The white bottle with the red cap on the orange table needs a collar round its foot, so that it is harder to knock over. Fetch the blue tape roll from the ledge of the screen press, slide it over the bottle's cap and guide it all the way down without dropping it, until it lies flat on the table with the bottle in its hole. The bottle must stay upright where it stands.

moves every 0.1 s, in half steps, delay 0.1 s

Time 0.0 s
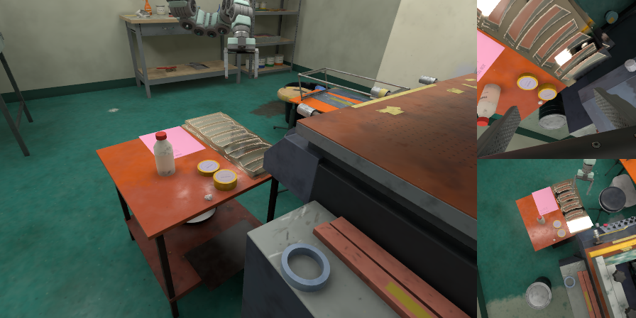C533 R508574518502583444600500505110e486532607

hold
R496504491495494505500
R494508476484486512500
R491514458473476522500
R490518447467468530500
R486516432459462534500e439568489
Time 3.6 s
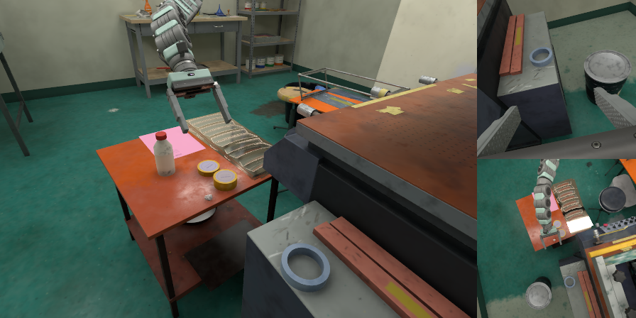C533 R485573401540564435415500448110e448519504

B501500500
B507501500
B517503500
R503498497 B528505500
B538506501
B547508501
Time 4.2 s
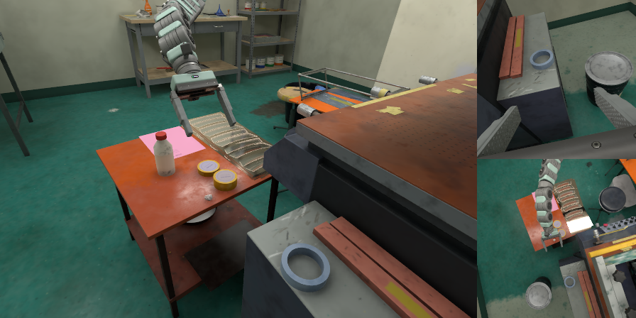C533 R490573396540564435415500448110e453519498

B555509500
B560510500
B562510501
B562510501
B561510500
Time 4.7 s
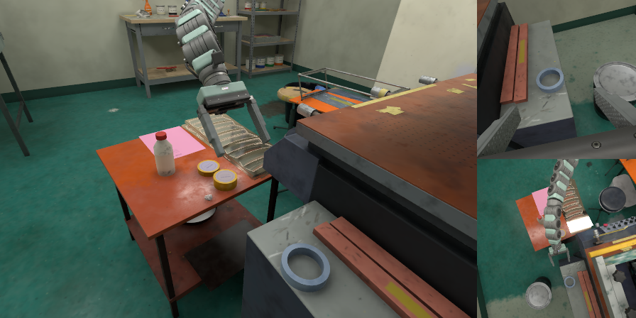C533 R513573369540564435415500448110e478519470

B559510500
B554509501
B546507501
B537506500
B528505500
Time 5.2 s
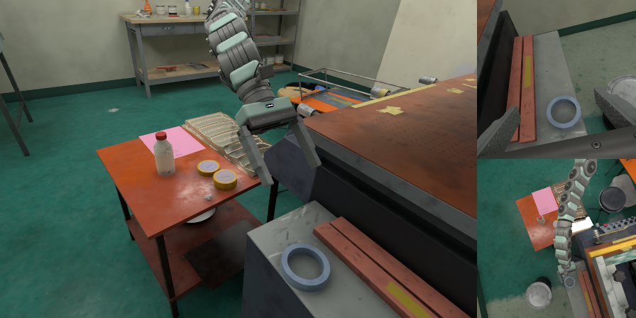C533 R534573346540564435415500447110e497519448

B518503500
hold
hold
hold
hold
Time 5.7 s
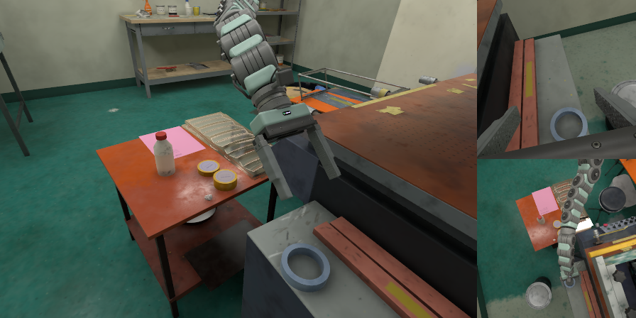C533 R538573342540564435415500447110e500519445

hold
hold
R500502500
R500512500e500512500
R500526500e500526500
R499538502e500538500
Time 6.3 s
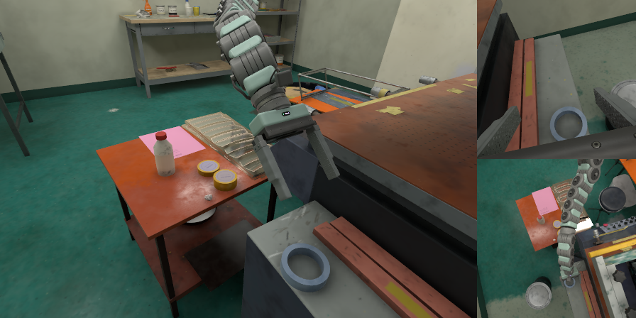C533 R538574342540564435415500447110e500520445

R500548500e500546500
R500554500e500550500
R500548500e500546500
R500542500e500542500
R500540500e500542500
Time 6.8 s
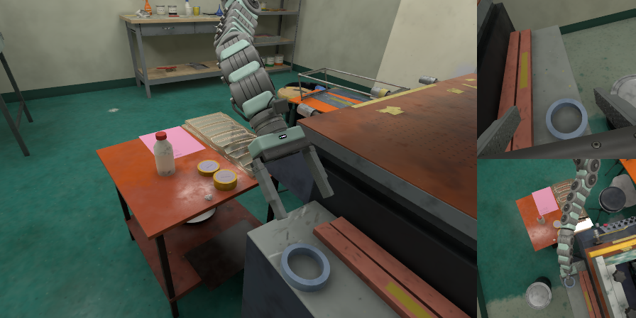C533 R538588342540564435415500447110e500534444

R500544500e500544500
R502544501e500544500
R500542500e500542500
R500542500e500542500
R500540500e500540500
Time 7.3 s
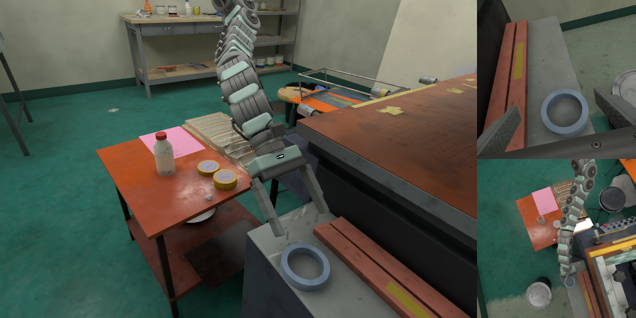C533 R538599342540564435415500447110e500546444

R500538500e500538500
R500536500e500538500
R500536500e500538500
R500530500e500536500
R500520500e500524500
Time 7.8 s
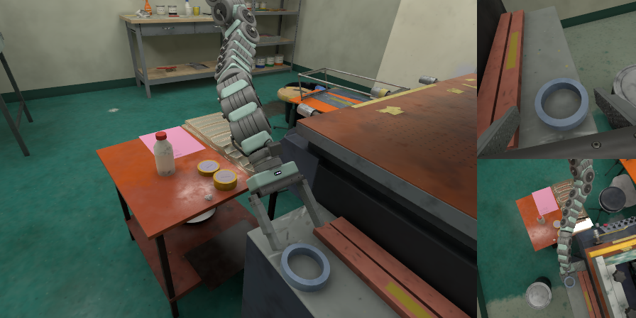C533 R538608342540564435415500447110e500554444

hold
hold
R501510490
R501520480
R509524474
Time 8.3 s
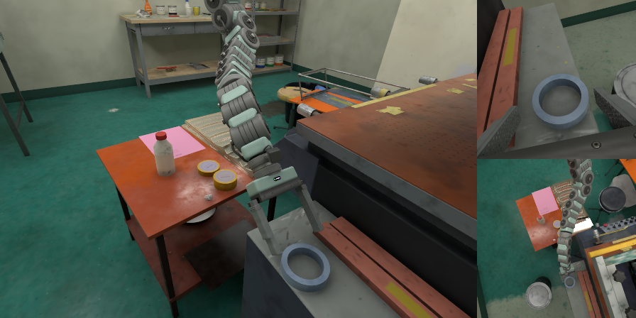C533 R538612341540564435415500447110e502557442

R512524472
R513528475
R513526477500502500481
R511522482
R508514486
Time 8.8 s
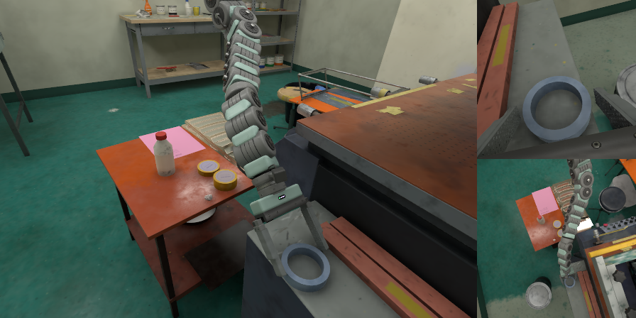C533 R541619334540564435415500448110e507556436

R502510492
hold
hold
hold
hold
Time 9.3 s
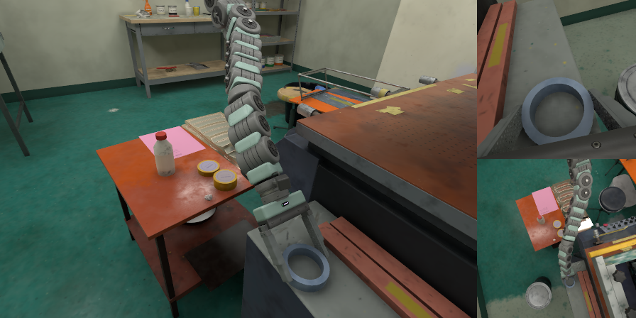C533 R542621332540564435415500448094e508555433

R500500500500500500495
hold
R500498500
R500484500
R500468500
R501454498
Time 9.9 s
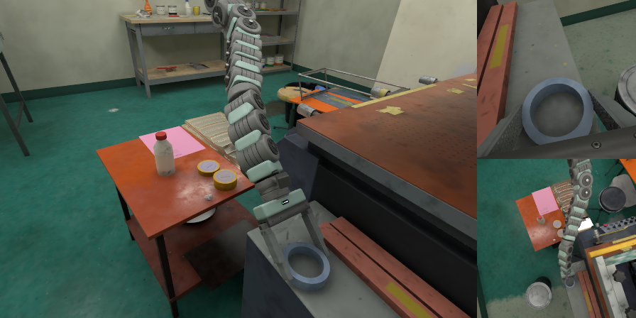C533 R542618333540564435415500448093e508554433

R501446498
R500448500
R501458502e509470505
R500476500
R501490498
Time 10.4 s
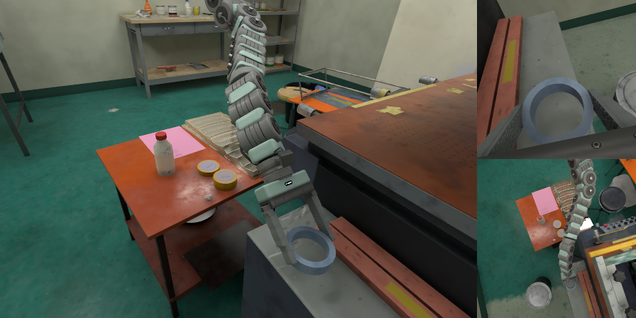C533 R542606333540564435415500448093e510547435

hold
hold
hold
R486492515
R473484532500498500500
R471488538e472508536
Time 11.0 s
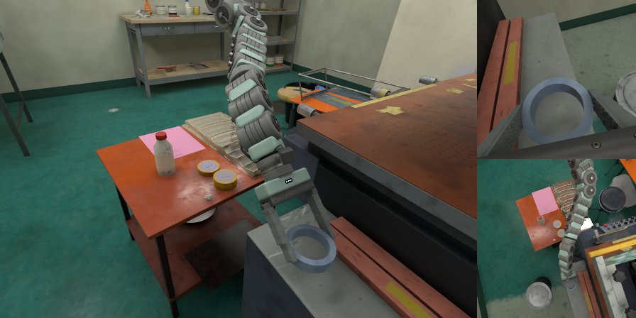C533 R540604334540564434415500448093e507548439

R475488530e476502529
R479486525500498500500e470504527
R475484524e454512525
R472486527e425526525
R469488539500498500500e395534527
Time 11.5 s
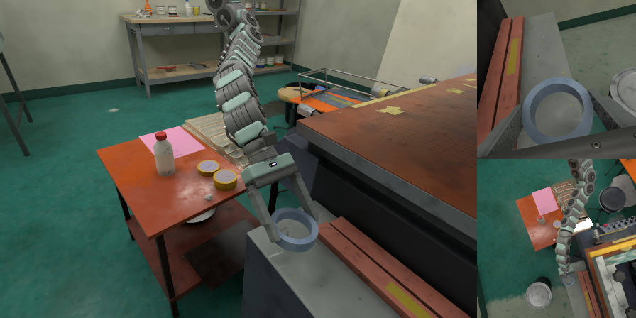C533 R533600342540564435415500447093e496550446

R461494552501496498500e387528533
R457494559e390520532
R448490562501494498500e387518542
R439488572
R431490578501494498500
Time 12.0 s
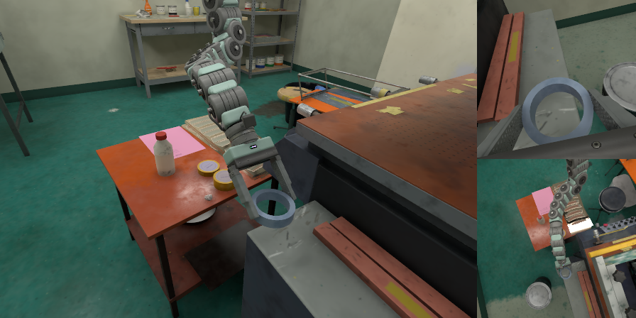C533 R523598355541565435416499446093e473554454

R431492578
R429488576501496498500e420546559
R429490576501496498500e433556564
R424480579499494498500
R420488582
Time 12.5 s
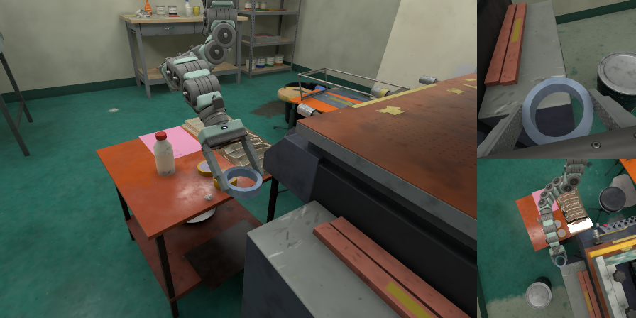C533 R505595378543565437418499443093e446561474

R424494579501496498500e440514581
R428494580499496498500e446514583
R426492579499494498500
R424496581
R424498579500496500500
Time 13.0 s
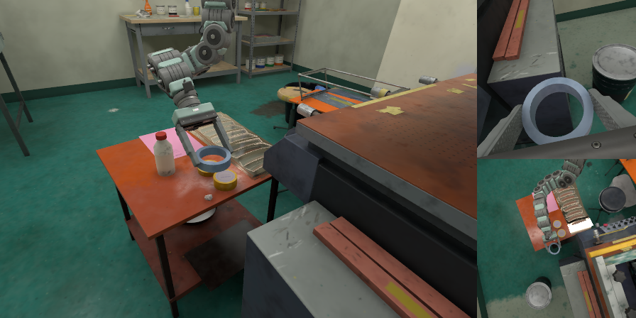C533 R487594398546564438420500440093e434563492

R426500579500496500500
R426498579500496500500
R426500581500496500500e477508583
R424502581500496500500e482508582
R424506581500496500500e487512577
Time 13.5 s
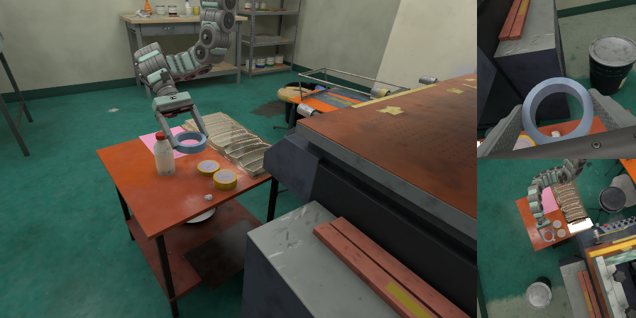C533 R469594419547564440422499438093e426565515

R426506581501496498500e491512572
R424506581500496500500e490510566
R424508579e491508562
R426512579500496500500e490508558
R435514571500496500500e491506549
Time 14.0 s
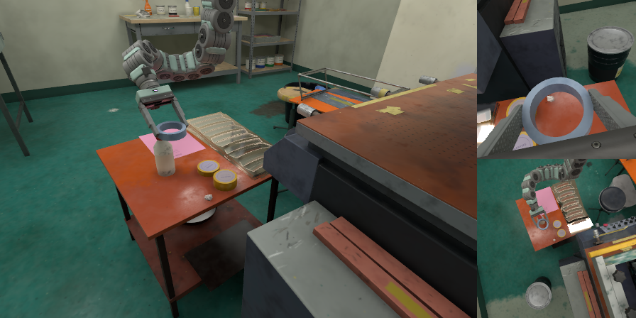C533 R448597443550564442424500435093e424569538

R444516561e489490547
R456518546e489486539
R466518532e495494526
R481512518500500500500
hold
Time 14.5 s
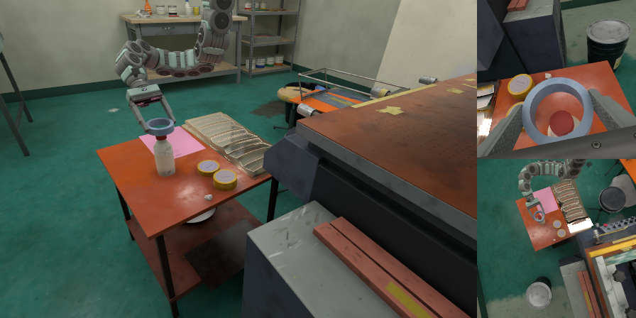C533 R436602456551564442425500434093e423568547

hold
R501514498
R502530499
R504538499
R502538501499500502500
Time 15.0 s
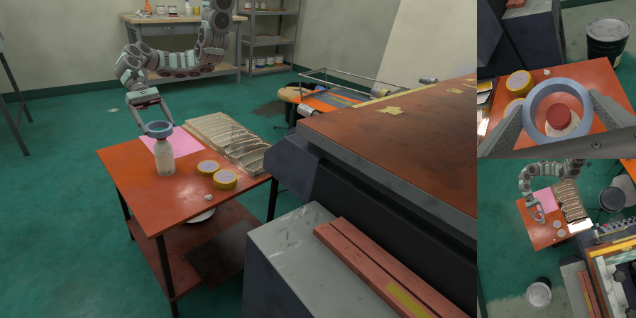C533 R436605457551564443425500433093e424570546

R498538499
R498538499
R498538499
R498540499
R500542500
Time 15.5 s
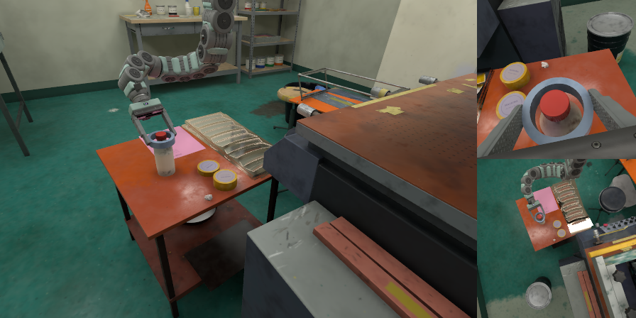C533 R436617457551564443425500433093e427576545

R500544500
R499546502
R498550501
R500552500
R501550498
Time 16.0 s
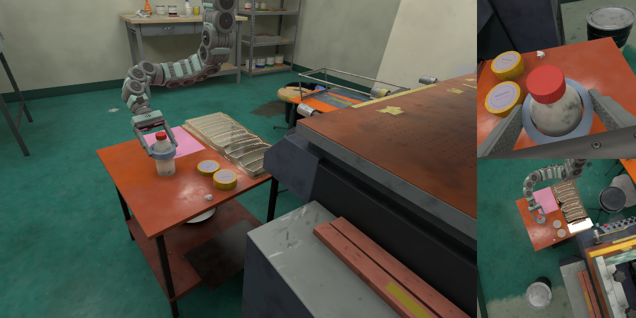C533 R436630457551564442425500433093e431583544

R498550499
R498552501
R499552502
R500548500
R500540500
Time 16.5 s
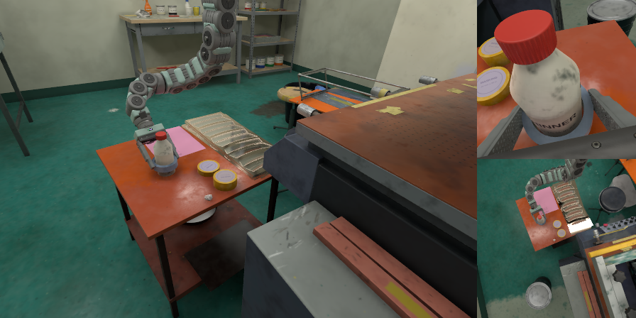C533 R437643457551564443426500433093e433589541

R498528501
R500512500
R500504500
hold
hold
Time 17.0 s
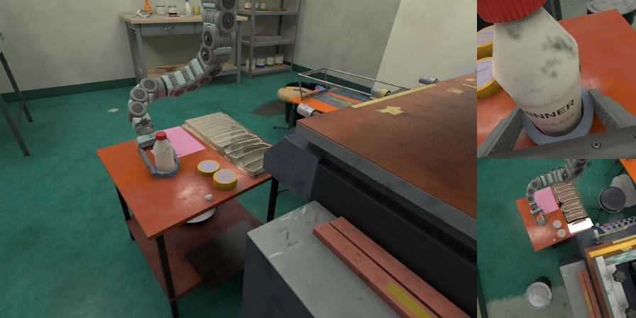C533 R436648457551564443425500433093e433590541

R500500500500500500500
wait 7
R500500500500500500517
hold
hold
hold
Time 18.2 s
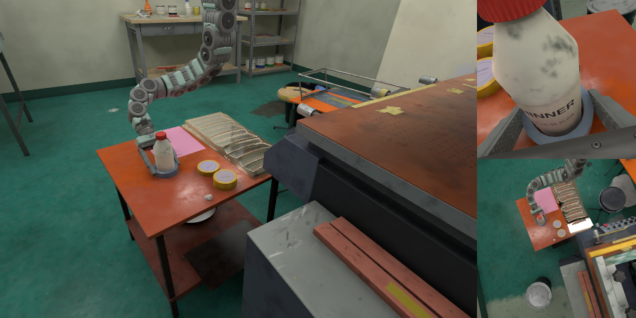C533 R436648457551564442425500433093e433590541

hold
hold
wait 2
R498498501
R491488512
R479476523
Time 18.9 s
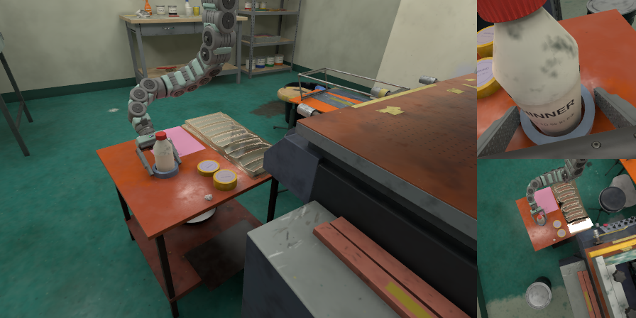C533 R436648457551564443425500433110e433590541

R470460533
R465448538
R464440540
R464436540
R467436539e473458530
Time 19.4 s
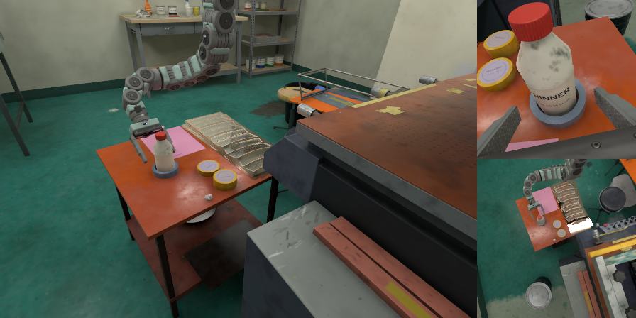C533 R429637465551564442425499434110e429583547

R472440536e471450529
R476450529
R480462519
R492480508500500500500
R497494503
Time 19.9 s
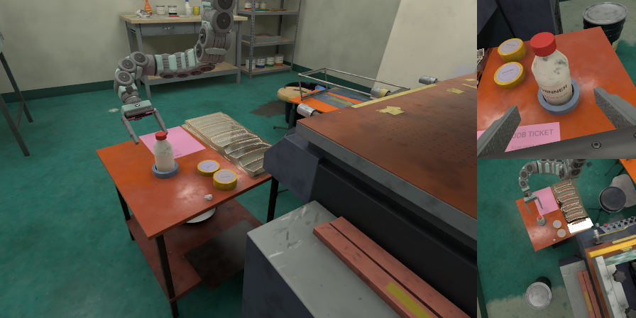C533 R421622474551564442425499434110e423573554

hold
R500500500
hold
hold
hold
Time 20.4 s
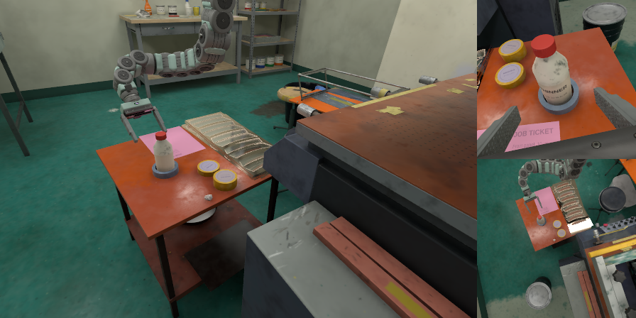C533 R421621474551564443425499434110e423572554

hold
hold
hold
hold
hold
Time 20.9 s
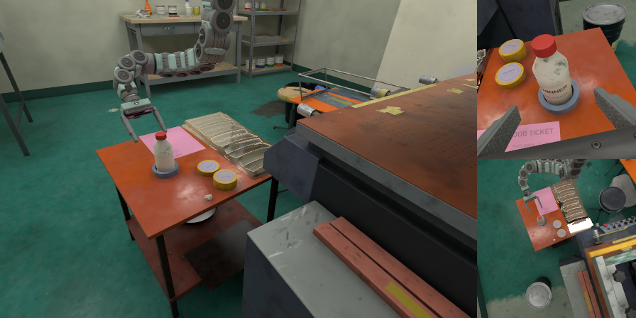C533 R421621474551564443425500433110e423572554

done
